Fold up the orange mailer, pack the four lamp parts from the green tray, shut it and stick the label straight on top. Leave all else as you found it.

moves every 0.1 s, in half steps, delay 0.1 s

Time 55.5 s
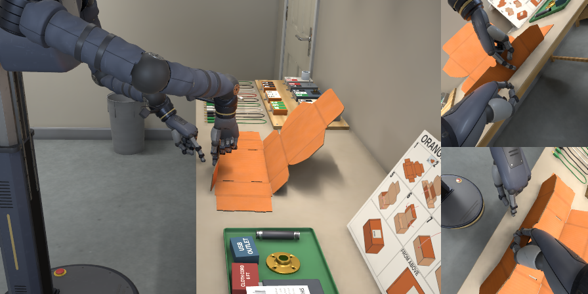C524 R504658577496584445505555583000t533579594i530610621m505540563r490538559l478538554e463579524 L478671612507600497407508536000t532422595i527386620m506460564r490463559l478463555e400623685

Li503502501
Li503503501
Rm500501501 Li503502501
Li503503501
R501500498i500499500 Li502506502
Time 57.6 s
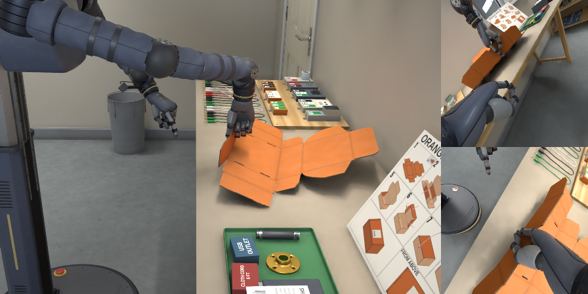C524 R514650589489583445506556583000t533579594i528610621m505540564r490538559l478538554e467574542 L456664651509599493419512557000t532422595i529390621m506460564r490463559l478463555e386589725

R493548502500500500500 L495504520
R490530499501500503500
R480516497502500507500i501500500 L501500498
R468506500500500513500m500500501
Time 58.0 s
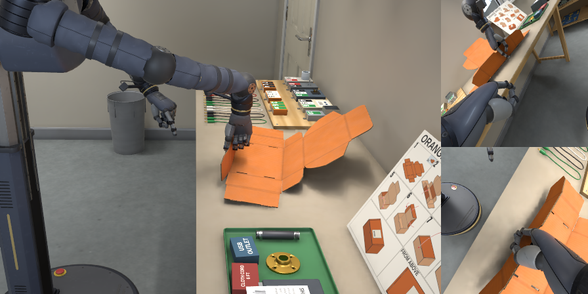C524 R512659589487583446505555583000t533578594i529610621m505540563r490538559l478538554e464580547 L456665655509599493419511558000t532422595i529390621m506460564r490463559l478463555e386584727

R460504499499500516500t500500501e498502493
R458502500500500517500e499502489
R454500499502500513500e500506475
R451500500501500509500t500501500
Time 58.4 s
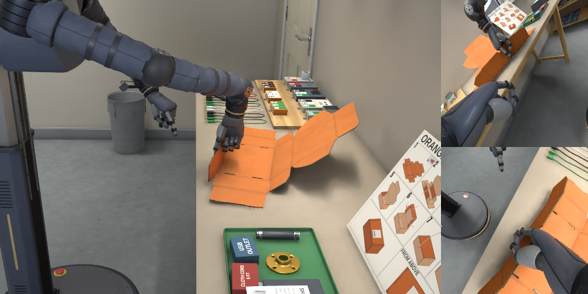C524 R504660589479581445499556583000t533578595i529610621m506540564r490538559l478538554e464581545 L456665655509599493419511558000t532422595i529390621m506460564r490463559l478463555e386584727

R450500498
R450500498i499501500m500501500
R449502500
R449502500
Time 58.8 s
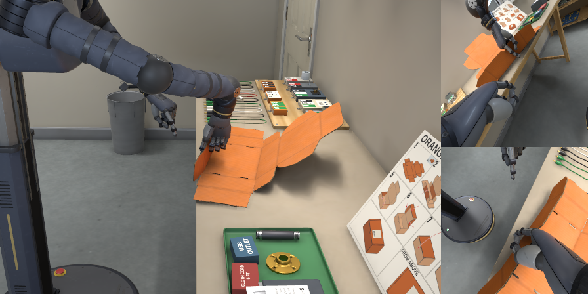C524 R492660589477581446498555583000t533578595i529611621m506541564r490538559l478538554e463583534 L456665654509599493419511558000t532422595i529390621m506460564r490463559l478463555e386584727

R460498499500500500500
R475496498501500498500i500499500
R508492494501498492500
R543488492501496485500t500499500m500499500e509480499
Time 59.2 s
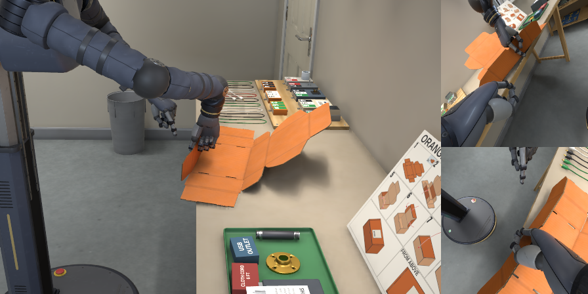C524 R487659588480581446499555583000t533579595i528610621m506541564r490538559l478538554e462583529 L456665655509599493419511558000t532422595i529390621m506460564r490463559l478463555e386584727

R564488486500494483500
R567494483500494481500
R558500484500494483500
R543504485499496485500
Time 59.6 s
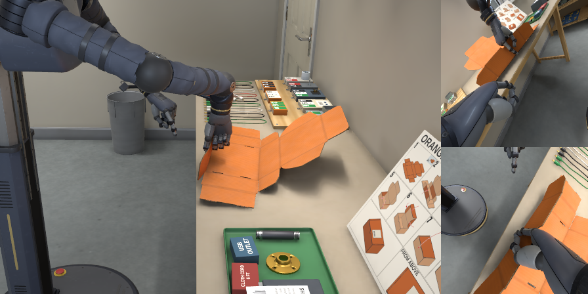C524 R501658585493583445503555583000t533578595i529610621m506540564r490538559l478538554e464580530 L456665655509599493419511558000t532422595i529390621m506460564r490463559l478463555e386584727

R527510490
R513516492
R505520498
R503522497
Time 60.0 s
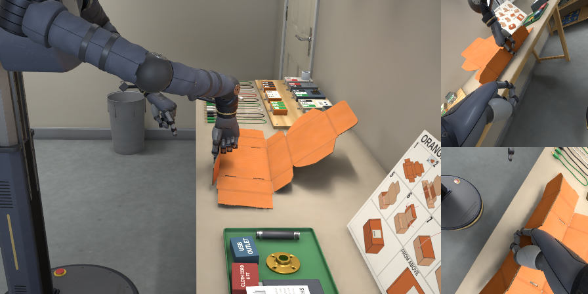C524 R505660584496584445504555583000t533578595i529609622m506540564r490538559l478538554e463581531 L456665655509599493419511558000t532422595i529390621m506460564r490463559l478463555e386584727

R501518496
R501516492498500499500
R501516492i500505499
hold
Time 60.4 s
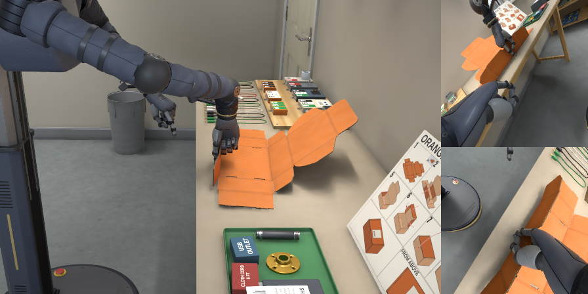C524 R505661584497585447504553585000t533578595i529606622m506540564r490538559l478538554e463581531 L455665655509599493419511558000t532422595i529390621m506460564r490463559l478463555e386584727

Ri499505499
R501512496496500501500i499507498
R504506499497500501500
R498502499i498506498
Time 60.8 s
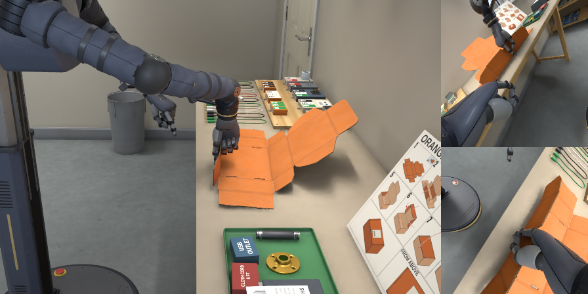C524 R506661584497585448504552585000t533578595i529606623m506540564r490538559l478538554e463581531 L455665655509599493419511558000t532422595i529390621m506460564r490463559l478463555e386584727

R485498499496498499500i498509496 L502498501
R471498498i499507497 L498472506503504503500
R459498496498496499500i501506497 L496440511506506506500
R453498495e498496474 L497422514508506509500
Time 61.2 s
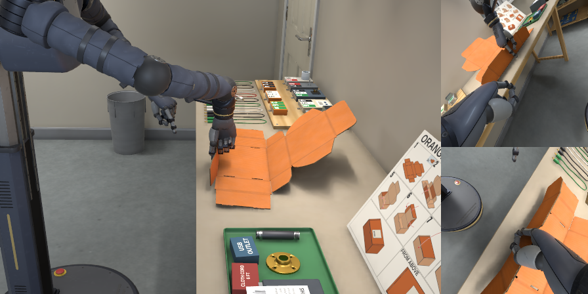C524 R502660584498585447503553585000t533578595i527613620m506540564r490538559l478538554e463581528 L456661655507600495420509559000t532422595i529390621m506460564r490463559l478463555e387582728

R453500495497496501500i501499500e498494476 L502422511507508511500
R457500496t500501500i501496502m500501500 L517430506511512512500
R457500496500496500500i501496502 L534442501513518513500
R455500495500496500500i500497501 L551454492514524513500
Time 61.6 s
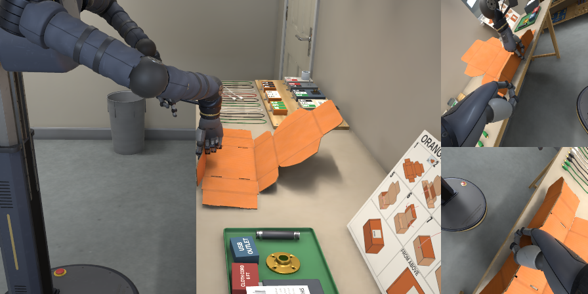C524 R492660583499584446500554584000t533578595i529612620m506540564r490538559l478538554e462581522 L457645658499600502424498565000t532422595i529390621m506460563r490463559l478463555e393569733

R455500495500496500500t500500499 L565460484514528513500
R455500495499496502500i500499500m500500499 L571466478516532516500
R458500494499496502500 L574470475516532516500
R470500496m499499499 L577478465517530512500
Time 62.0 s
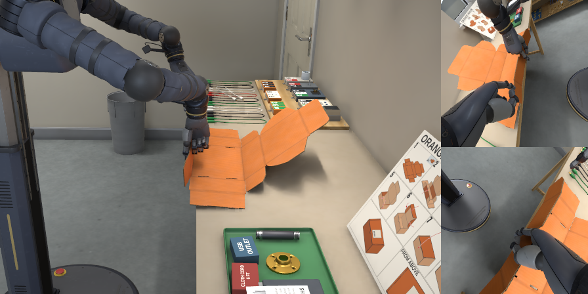C524 R481660582501584447497553584000t533578594i529610621m506541564r490538559l478538554e460582516 L473636654489598516444481581000t532422595i529390621m506460564r490463559l478463555e412582724

R486500497 L577486455520530511500
R496500499 L577496442520532509500
R498500499t499500500 L578506434521532507500
L577512431521530507500
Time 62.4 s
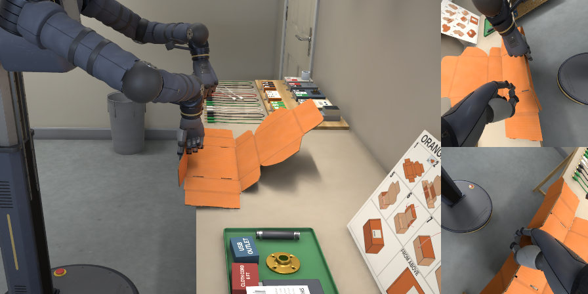C524 R479660582501584446497554584000t533578594i529610621m505540563r490538559l478538554e459582516 L488634645487594530463467587000t532422595i529390621m506460563r490463559l478463555e430589711

Rm500500501 L572512432519528506500
Rt500500501m501500501 L555510445516522503500
L536508464510516501500
L518504483504508499500
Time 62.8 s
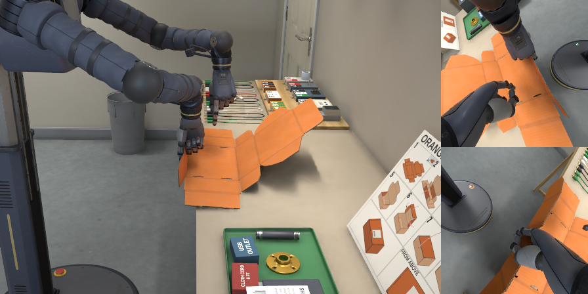C524 R479660581501584447497553584000t532578595i529610621m506540564r490538559l478538554e459582516 L503637632490589545483454587000t532422595i529390621m506460563r490463559l478463555e451589688

hold
hold
L499500502500500500500
hold
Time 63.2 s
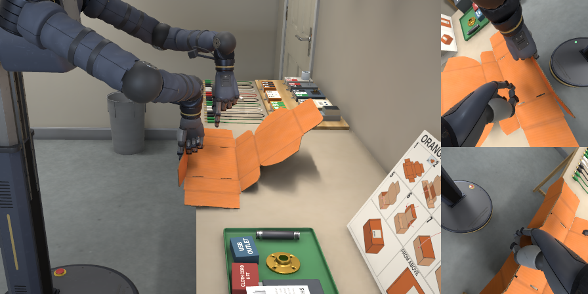C524 R479660582501584446497554584000t532578595i529610621m506540564r490538559l478538554e459582516 L503637631491588546484453587000t532422595i529390621m506460563r490463559l478463555e452589686

Rt501500499 L499500497
hold
hold
R496498499m499500500
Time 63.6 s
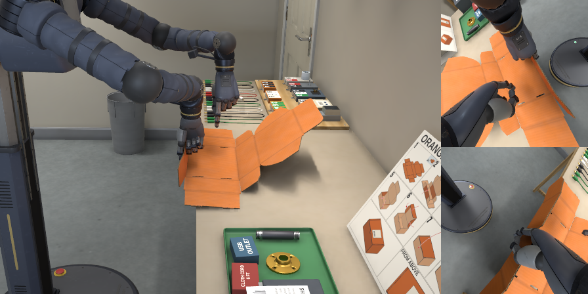C524 R479660582501584446497554584000t533578594i529610621m506540564r490538559l478538554e459582516 L503637631491588546484453587000t532422595i529390621m506460563r490463559l478463555e452589686

R494496498
Rt499500500
Rm500500499
hold
hold
